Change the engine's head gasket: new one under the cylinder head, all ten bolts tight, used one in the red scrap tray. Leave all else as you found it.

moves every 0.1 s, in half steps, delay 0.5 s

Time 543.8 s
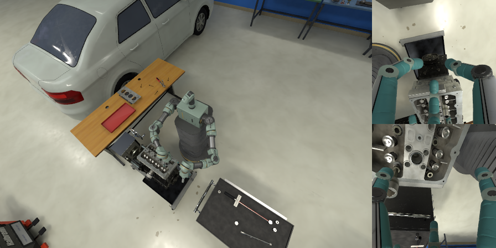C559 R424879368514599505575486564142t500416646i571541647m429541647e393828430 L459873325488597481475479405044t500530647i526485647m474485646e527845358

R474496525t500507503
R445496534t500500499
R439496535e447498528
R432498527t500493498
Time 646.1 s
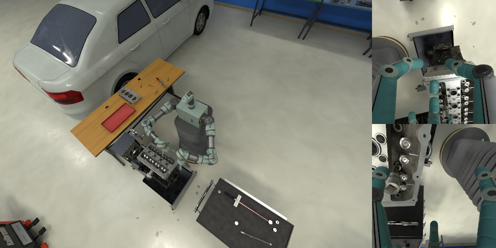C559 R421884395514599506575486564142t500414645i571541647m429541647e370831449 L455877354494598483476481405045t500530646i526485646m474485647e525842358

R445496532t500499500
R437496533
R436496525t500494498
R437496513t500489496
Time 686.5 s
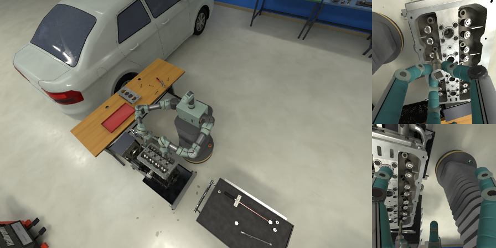C559 R373873427514599505575486564142t500418647i571541647m429541647e348825492 L412874385490598485475483405014t500523646i508494645m491494646e481833370

L493496509 B499455499
B499446499
B499442498
B499442498
Li469523469 B499447498
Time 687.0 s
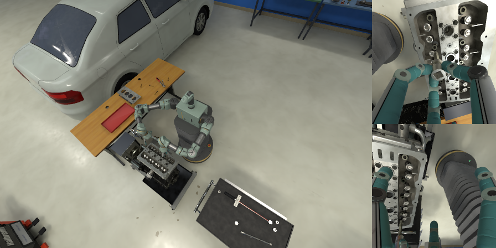C559 R370873429513599506575486564142t500418647i571541647m429541647e346825493 L410874387490598486475483404014t500523646i508494645m490494646e479833371

B499454499
B500466499
B500480500
hold
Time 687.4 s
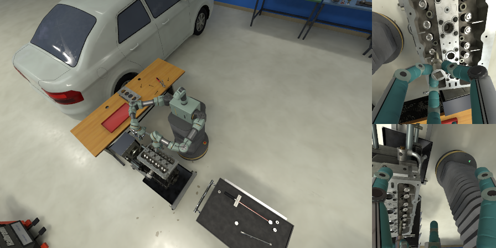C559 R351873443514599505576486564142t500418647i571541647m429541647e329825506 L390873401490598485475483405014t500523646i508494645m490494646e462833383

hold
hold
hold
hold
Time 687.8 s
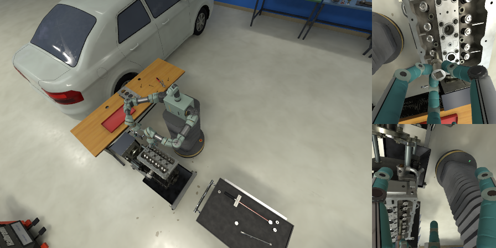C559 R337873453514599505576486564142t500418647i571541647m429541647e314825516 L376873411491598485475483405014t500523646i509494645m491494646e447833393

Li470523470m532525466
hold
hold
hold
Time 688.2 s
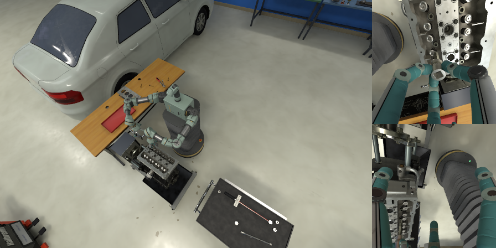C559 R338873452514599506576486564142t500418647i571541647m429541647e313825517 L377874410490598486475483405014t500523646i509494645m491494646e446834394

hold
hold
hold
R537498474 L538502476
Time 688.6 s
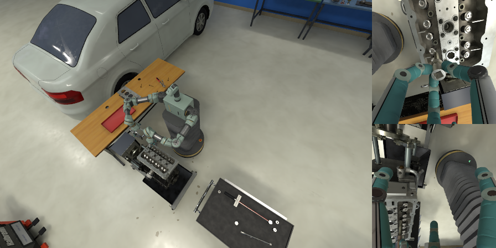C559 R337873453514599505576486564142t500418647i571541647m429541647e313825518 L376873411490598485475483405014t500523646i509495645m490494646e445833395

R577496446 L575506448
R609496422 L607508423500498500500
R610494420500498502500 L608510420t500467479i471523471e606528459
R577496446 L575518444
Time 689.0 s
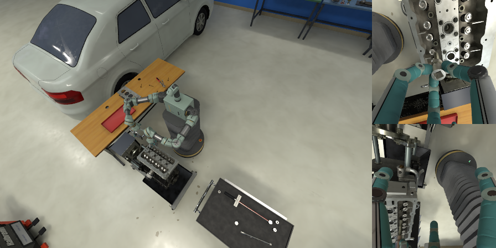C559 R337873453514599505576486564142t500418647i571541647m429541647e313825518 L376873411490598485475483405014t500523646i509495645m490494646e445833395

R538496476 L536526474
L504520496
L496508504
R498498504
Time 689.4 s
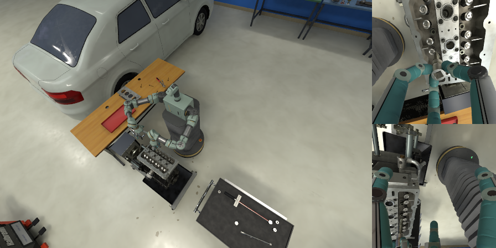C559 R349873444514599506576486564142t500418647i571541647m429541647e315824508 L388875402490598485475483405014t500523646i509495645m490494646e456835389

hold
hold
Li471522472m531526467
hold
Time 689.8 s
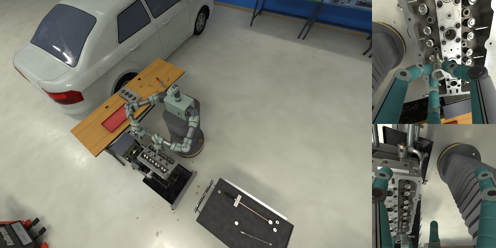C559 R356873438513599506575486564142t500418647i571541647m429541647e319823499 L395879396490598485475483405014t500523646i509495645m491494645e465840386

hold
R502498502
hold
hold
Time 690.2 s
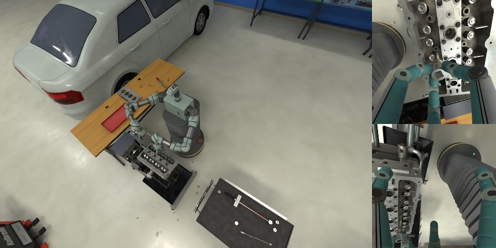C559 R356873439513599505575486564142t500418647i571541647m429541647e319823499 L394879396490598485475483405014t500523646i509495645m491494645e465840386

L502506500i472523473
L502516498498500500500
L502526498
L502526498
L502516500
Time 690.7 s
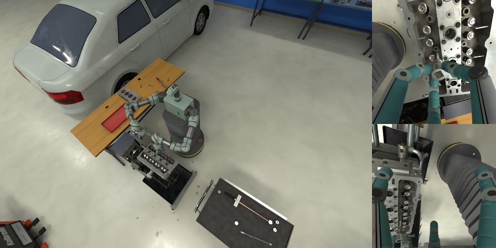C559 R356873439513599505575486564142t500418647i571541647m429541647e319823499 L394879396491598485475483405014t500523646i509495645m490495645e465840386

hold
L502498502
hold
R502496502
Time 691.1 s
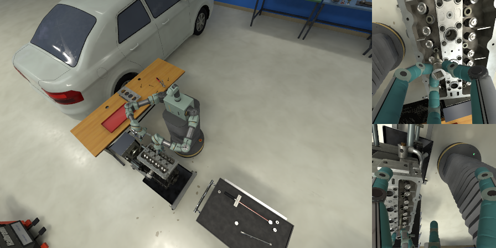C559 R356873438513599505575486564142t500418647i571541647m429541647e319823499 L394883396491598484475483405014t500524646i509495645m491495645e465843387

L502498502498500500500
L500504502
L498510500496500498500t499466478i473522474m530526468
L498514500
L500512500
L502510500
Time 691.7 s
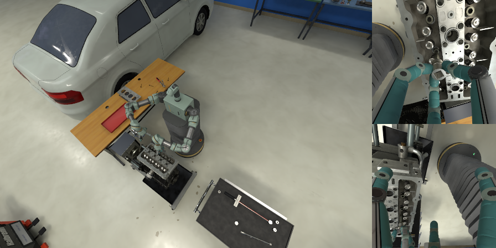C559 R356873439513599505575486564142t500418647i571541647m429541647e319823499 L394884396491598484475483405014t500524646i509495645m491495645e465844387

L502506500500498502500
L500504502500492502500
L498504502502486502500
L498504500502482502500
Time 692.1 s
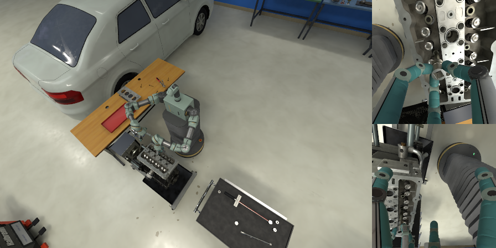C559 R356873439513599505575486564142t500418647i571541647m429541647e319823499 L394886395491598483475481405014t500524646i509495645m490495645e465845387

L498502498502480504500
L502502498502480504500e496508502
L504504498502480504500
L504504502502480502500
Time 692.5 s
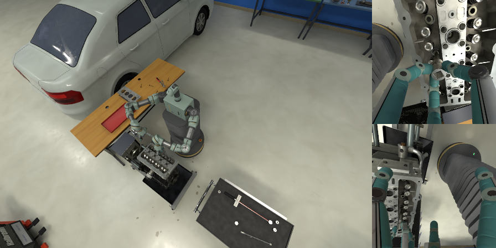C559 R356873439513599505575486564142t500418647i571541647m429541647e319823499 L394887395491598482478481404014t500524645i509495645m490495645e465847387

L504504504502480502500
L502504504502480502500
L498504504502480504500
L496502502502478504500i474522475
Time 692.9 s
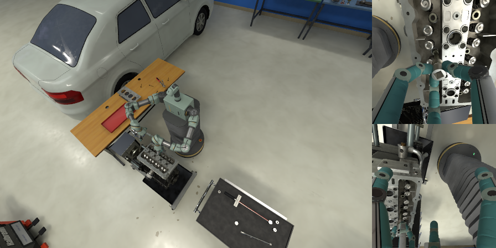C559 R356873439513599505575486564142t500418647i571541647m429541647e319823499 L393887395491598483489482402014t500524645i509495645m490495645e464846387

L496502500502478504500
L498504498502474504500
L500504498504470504500
L502502498505464506500
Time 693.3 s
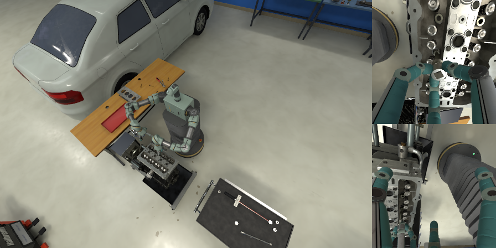C559 R356873439513599505575486564142t500418647i571541647m429541647e319823499 L393888395492598483502483402014t500524645i509495645m490495645e464845387

L502504498505462506500
L502502498503470506500
L502500500
hold
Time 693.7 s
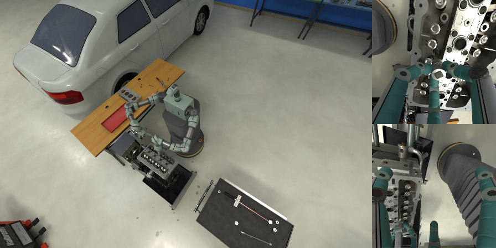C559 R356873438514599505575486564142t500418647i571541647m429541647e319823499 L392889395492598483515484402014t500524645i509496645m491495645e464844387

hold
Lt500473485i480517483m526519477
Lt500490496i493507495m509509494
Lt500501500i501500500m499500500
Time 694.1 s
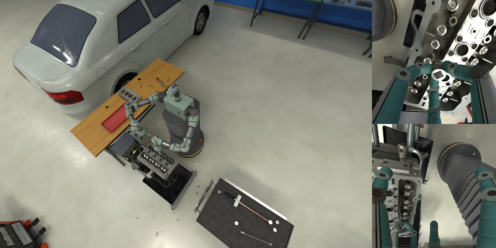C559 R356873439513599505575486564142t500418647i571541647m429541647e319823499 L392889395492598484535487407014t500524645i509496645m491495645e464843387

Lt500502500i501499500m498499500
Lt500503500i502499500m497499500
Lt500503500i503499500m497499500
Lt500510501i516491500m485492500
L502498502t500507501m485491500
Lt500503501i511493501m489493501
Lt500497500
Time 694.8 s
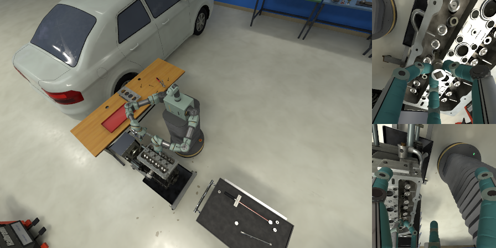C559 R356873439514599505575486564142t500418647i571541647m429541647e319823499 L392890395492598484536487407020t500527645i511494646m488493646e464843387

L502492502t500496500i501499500m499500500
L503468506
R508498499 L511444507500502500500e502462496
R536506482 L541442488498514498500e531472489
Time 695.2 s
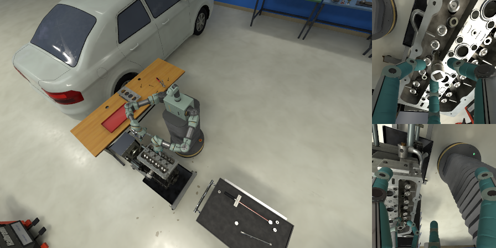C559 R356873438513599505575486564142t500418647i571541647m429541647e319823499 L392890395492598484535487407044t500534646i524487646m476486646e464843387

R569514465 L576460462498526496500
R595520448 L604478439495536494500
R605522443 L611486430497538494500
R605522443 L612488432497540492500
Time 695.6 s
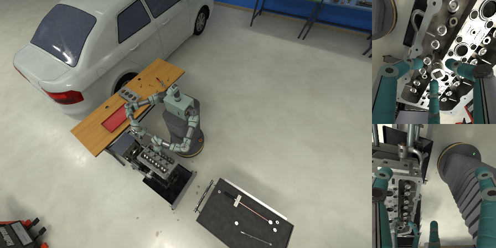C559 R356873438513599505575486564142t500418647i571541647m429541647e319823499 L392886395492598484535487407044t500531646i526485646m474485646e464840387

R601522445 L608484434495540492500e602522495
R599522447 L608484436495540492500e603526501
R599522447 L606484435495540494500
R599520447 L606484433495540492500
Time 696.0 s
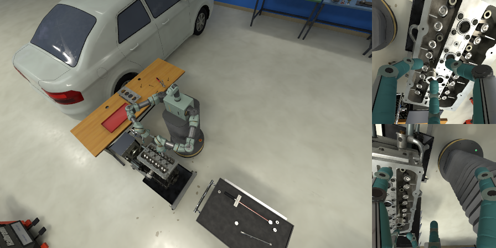C559 R367876432513599505575486564142t500418647i571541647m429541647e323824491 L404881388492598483521485403044t500530646i526485646m474485646e474838384

R595522448 L600484437495538494500
R578522456 L572488458497526494500
R551520467 L536492480
R519510474
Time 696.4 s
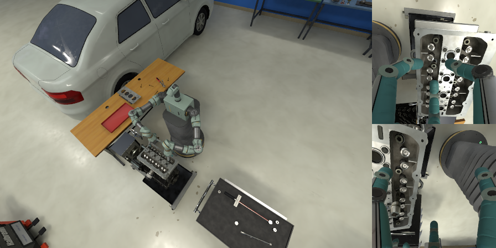C559 R387880421513599506575486564142t500418647i571541647m429541647e336826473 L425878375491598483493482402045t500530646i526485646m474485646e497842383

R499500474
R511494473
R539496474
R557498472
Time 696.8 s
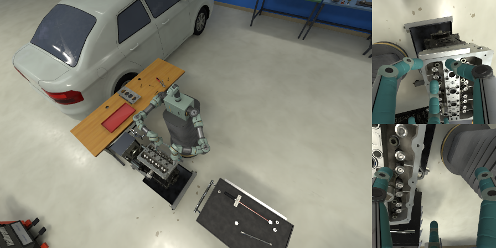C559 R400884413513599506575486564142t500418647i571541647m429541647e345828464 L439877366491598483476481405045t500530646i526485646m474485646e509844385

R559498472
R564498479t500506502
R562500496t500511505
R524500514t500512505
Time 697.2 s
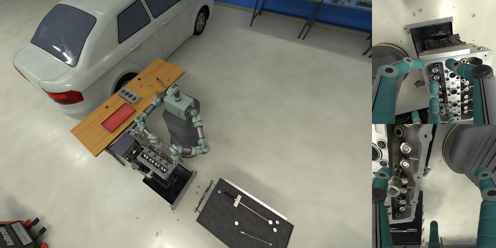C559 R403885407514599506575486564142t500418647i571541647m429541647e352829459 L439877366492598483476481405045t500530646i526485646m474485646e509843385

R477496527t500505502
R443496534t500499500
R437496535500500498500
R434496525t500493497
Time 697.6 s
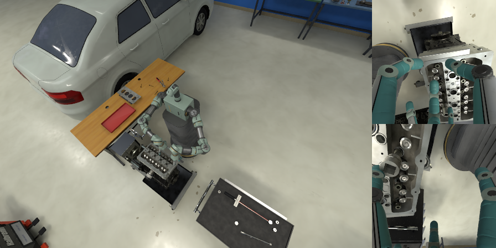C559 R414885402513599506575486564142t500416646i571541647m429541647e361829454 L439877366491598483476482405045t500530646i526485646m474485646e509843385

R433496511t500487495
R471496493t500484494
R522498482t500495498
R558498474t500501500
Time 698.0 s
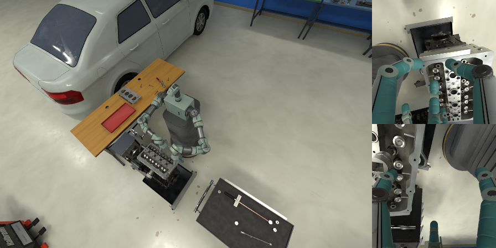C559 R410885407514599505574486565141t500429651i571541647m429541647e355829457 L439877366491598483476481405045t500530646i526485646m474485646e509843385

R564496473t500503501
R560498482
R556500494t500508504
R517500510t500508504
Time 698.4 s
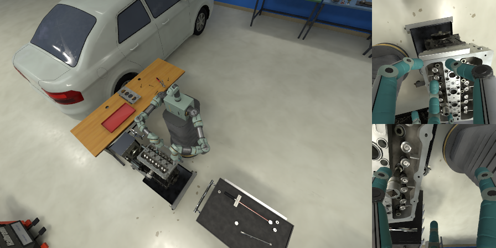C559 R402885408514599505575486564142t500415646i571541647m429541647e350829461 L438877366492598483476481405045t500530646i526485646m474485646e509843385

R474498523t500502501
R445496532
R439496535t500498499
R432496527
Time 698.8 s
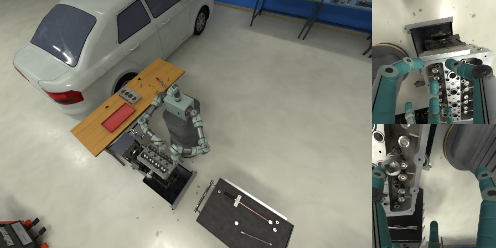C559 R413885403513599506575486564142t500415645i571541647m429541647e359829455 L439877366491598483476481405045t500530646i526485646m474485646e509843385

R433496515t500488496
R465498494t500482494
R516498478t500484493
R553498472t500498499
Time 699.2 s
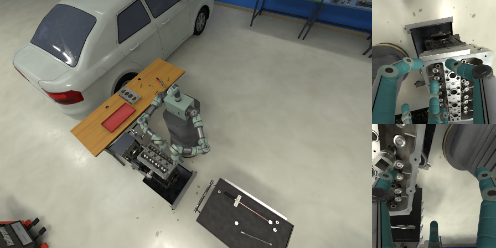C559 R410885407515599505574485566141t500428650i571541647m429541647e355829457 L440877366491598483476481405045t500530646i526485646m474485646e509843385

R563496471t500503501
R564496481t500507503
R560500496t500511505
R520500514t500511505
